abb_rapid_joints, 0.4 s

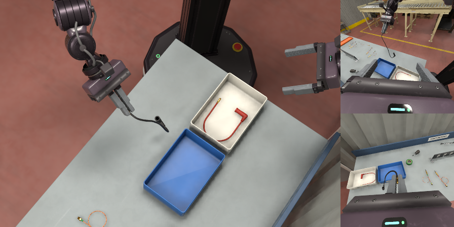R joints 63 93 -60 103 -46 22 -106, 542 -392 323, 61 46 -65, 60 -80 0, 5. L joints 100 41 -88 84 -53 53 -136, 530 17 415, -19 -84 -50, -93 32 -18, 110. Torso joints 836. Camera 1073 -439 1610, -36 11 -93, 15 99 6
T_ROB_R: MoveAbsJ [63.3,93.5,-59.9,103.4,-45.8,21.7,-106.1], vmax, fine, tool0;
T_ROB_R: g_MoveTo 4.9;
T_ROB_L: MoveAbsJ [99.6,41.0,-88.0,84.1,-52.7,53.3,-136.4], vmax, fine, tool0;
T_ROB_L: g_MoveTo 110.0;
Set_torso [835.5];

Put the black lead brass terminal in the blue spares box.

T_ROB_R: MoveAbsJ [69.8,79.8,-59.4,100.7,-52.2,8.0,-98.9], vmax, fine, tool0;
T_ROB_R: g_MoveTo 0.0;
T_ROB_L: MoveAbsJ [99.6,41.0,-88.0,84.2,-52.7,53.2,-136.3], vmax, fine, tool0;
